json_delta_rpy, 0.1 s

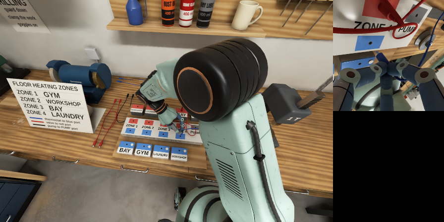R 312 182 131, -24 -64 -73, -11 -73 67, 0, tips 0 -10 147, 7 2 144, -7 1 144. Base. Camera 41 219 675, 57 7 -82, 13 -99 0

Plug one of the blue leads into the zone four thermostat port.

{}
